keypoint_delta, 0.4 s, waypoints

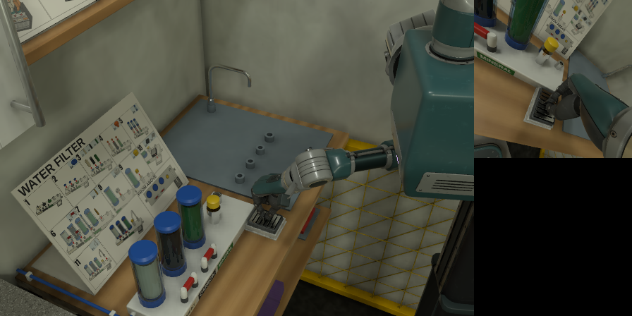R 57 920 889, -3 100 2, -84 -4 54, 0, tips 16 38 124, 18 52 126, 6 45 63, -10 43 55, -22 42 50. Base. Camera 962, -1 64 77, 100 2 0

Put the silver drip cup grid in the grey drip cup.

R500499500500501499500501500t500498500i499502500m500500500r500500500l500500500 B500500500
